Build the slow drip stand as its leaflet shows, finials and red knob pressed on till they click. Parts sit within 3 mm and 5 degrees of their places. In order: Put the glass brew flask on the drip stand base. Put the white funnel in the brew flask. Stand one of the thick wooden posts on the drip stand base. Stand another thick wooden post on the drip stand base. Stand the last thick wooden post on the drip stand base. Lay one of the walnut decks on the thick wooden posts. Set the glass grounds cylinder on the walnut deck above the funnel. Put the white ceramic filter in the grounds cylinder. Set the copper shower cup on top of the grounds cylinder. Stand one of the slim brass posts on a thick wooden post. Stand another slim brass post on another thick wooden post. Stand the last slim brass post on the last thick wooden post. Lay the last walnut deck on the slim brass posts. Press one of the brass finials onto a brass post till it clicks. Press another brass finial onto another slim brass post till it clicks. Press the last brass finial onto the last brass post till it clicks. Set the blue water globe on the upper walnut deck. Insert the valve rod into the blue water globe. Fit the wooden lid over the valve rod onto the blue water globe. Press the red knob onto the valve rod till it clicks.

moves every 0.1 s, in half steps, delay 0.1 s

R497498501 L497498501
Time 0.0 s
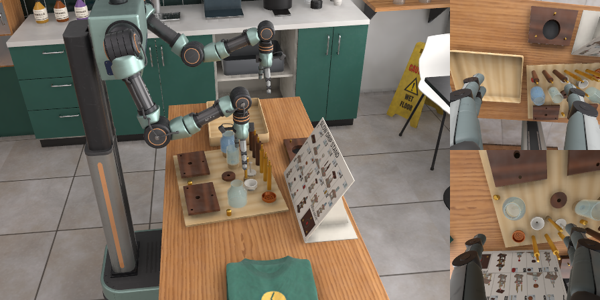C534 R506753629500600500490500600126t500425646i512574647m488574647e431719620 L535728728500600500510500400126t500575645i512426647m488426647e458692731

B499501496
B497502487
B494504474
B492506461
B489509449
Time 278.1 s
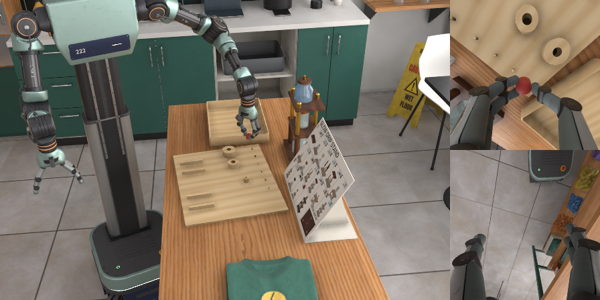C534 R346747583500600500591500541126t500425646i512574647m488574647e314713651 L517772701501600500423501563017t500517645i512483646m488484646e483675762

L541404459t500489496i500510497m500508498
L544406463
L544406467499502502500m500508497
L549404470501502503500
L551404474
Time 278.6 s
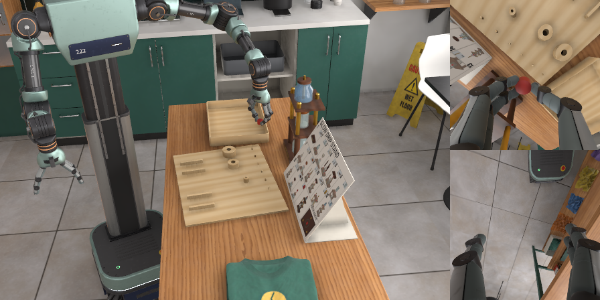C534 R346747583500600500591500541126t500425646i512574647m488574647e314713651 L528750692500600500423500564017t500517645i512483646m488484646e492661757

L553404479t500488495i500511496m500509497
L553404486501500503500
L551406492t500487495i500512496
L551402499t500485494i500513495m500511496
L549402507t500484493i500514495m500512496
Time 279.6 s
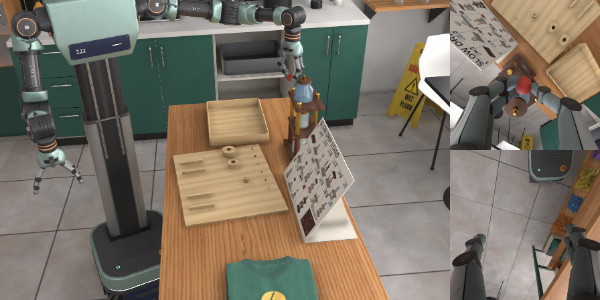C534 R346747583500600500591500541126t500425646i512574647m488574647e314713651 L560698692498600500423498564016t500516645i512483646m488484646e500655741

L565466560500500496500
L551496552
L535518540
L515528522
L502526508t500489495i500511496m500508497
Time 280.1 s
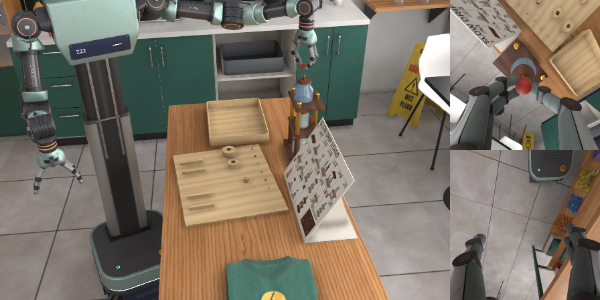C534 R346747583500600500591500541126t500425646i512574647m488574647e314713651 L572698703499600499423500564016t500516645i512483646m488484646e501655735

L497520501t500489496
L497512501
hold
L496500503i500510496
hold
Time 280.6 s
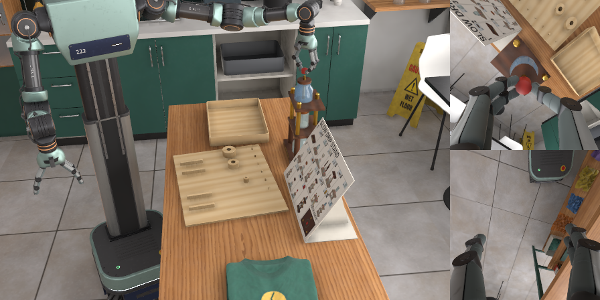C534 R346747583500600500591500541126t500425646i512574647m488574647e313713651 L572701703499600500423500564017t500517645i512483646m488484646e501656735

L495498502
hold
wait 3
L495496502
L492496502
hold
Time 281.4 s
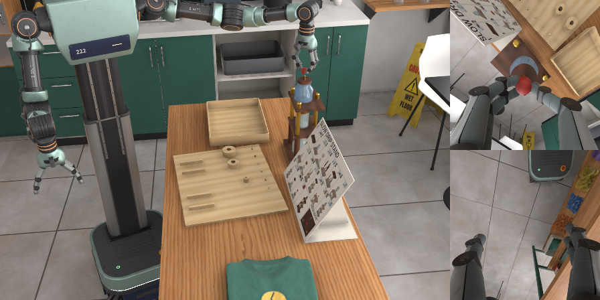C534 R346747583500600500591500541126t500425646i512574647m488574647e314713651 L572701703500600500423500564017t500517645i512483646m488484646e501656736

hold
hold
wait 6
L499496502
L501498503
L499504502
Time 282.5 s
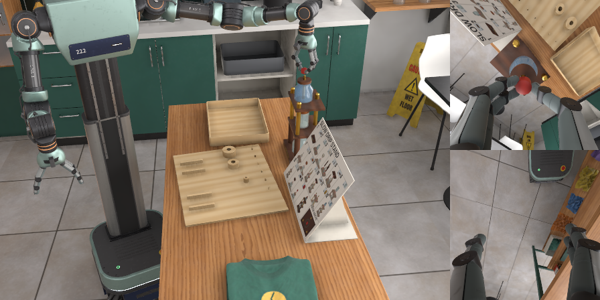C534 R346747583500600500591500541126t500425646i512574647m488574647e314713651 L572701704500600500423500564017t500517645i512483646m488484646e501656736

L497508501
L496510503
L496508503
hold
L495500502
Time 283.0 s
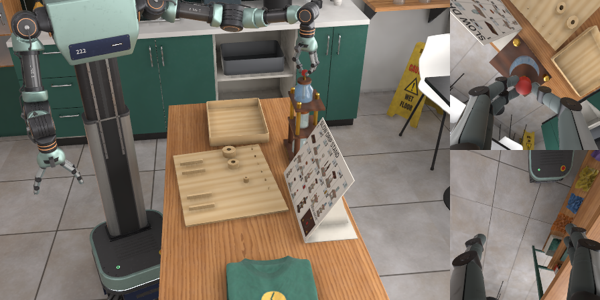C534 R346747583500600500591500541126t500425646i512574647m488574647e314713651 L573704704499600500423500564017t500517645i512483646m488484646e500657735

L495500502
L496502503
L496502503
L495504502
L495506502
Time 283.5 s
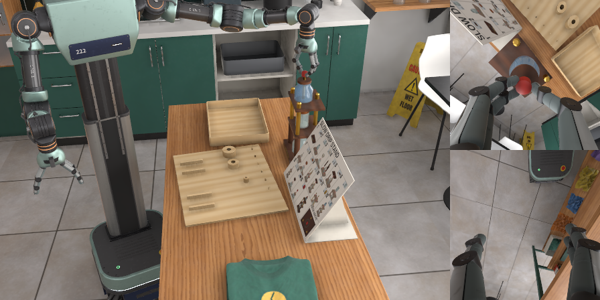C534 R346747583500600500591500541126t500425646i512574647m488574647e314713651 L573705704499600500423500564017t500517645i512483646m488484646e500657735

L496506503
hold
L496500500
hold
L495498502
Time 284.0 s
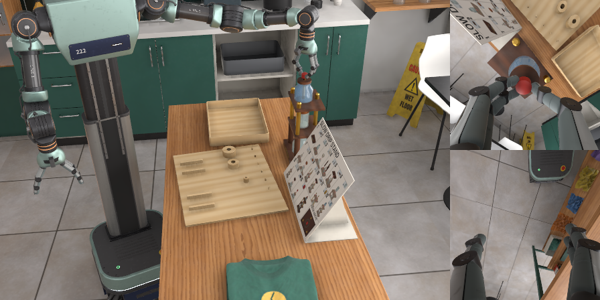C534 R346747583500600500591500541126t500425646i512574647m488574647e314713651 L573706704499600500423500564017t500517645i512483646m488484646e500658735

hold
L496498503
L496500503t500484493i500512496m500510496
L496504503i500513496m500511496
L495510502t500482492i500514495m500512496
L496514500t500480491i500517494m500514495
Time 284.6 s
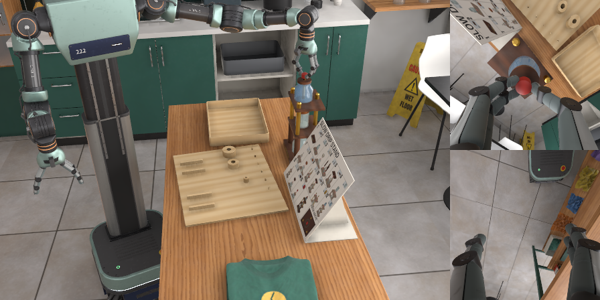C534 R346747583500600500591500541126t500425646i512574647m488574647e314713651 L573707704500600500423500564016t500517645i512483646m488485646e500658736

L497518501t500478489i500519493m500516494
L497522501t500476488i500520492m500517493
L497524501
L499524502i500521492m500518492
L499518502
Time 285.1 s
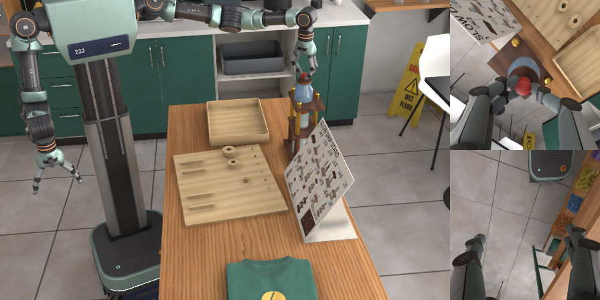C534 R346747583500600500591500541126t500425646i512574647m488574647e314713651 L572707704501600500423501564015t500515644i512483646m488485645e500658735

L499508502
L499502502
L499498502
L497496501
hold
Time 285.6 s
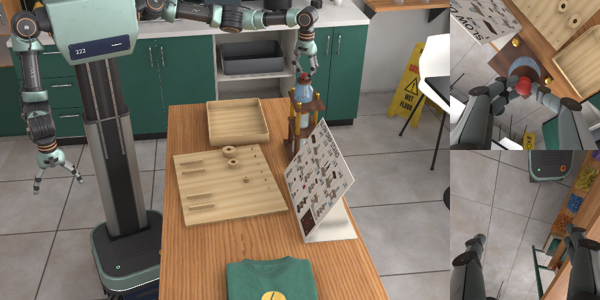C534 R346747583500600500591500541126t500425646i512574647m488574647e314714651 L573707703500600500423500564015t500516644i512483646m488486645e500658735

hold
Lt500481491i500517493m500514494
Lt500484493i500515495m500512496
L496498503t500491497i500508498m500507498
L496500503t500499500i500501500m500501500
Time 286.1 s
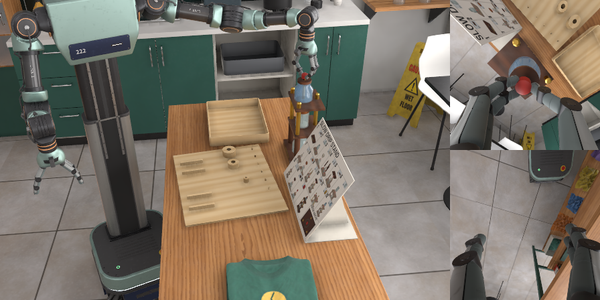C534 R346747583500600500591500541126t500425646i512574647m488574647e314713651 L573707703500600500423500564015t500516644i512483646m488485646e500658735

Lt500501500i500499500m500499500
Lt500502500i500497500m500498500
L495498502t500503499i500496499m500497499
L496496503t500507500i500493500m500492500
L496482503t500517500i500485500m500483500
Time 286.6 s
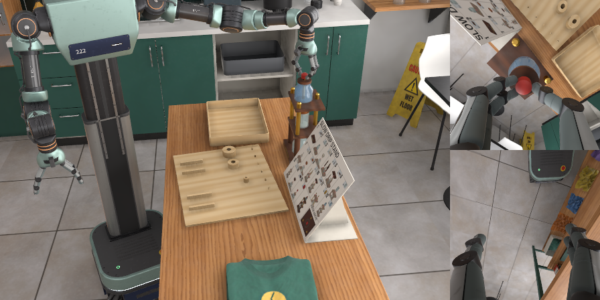C534 R346747583500600500591500541126t500425646i512574647m488574647e314713651 L573707704500600500423500564022t500520645i512479646m488482646e500658735

L495462502t500523501i500479501m500476501
L490446494499500497500
L479440479498500495500i500489500
L467446456497500494500
L451460431494500490500t500502500
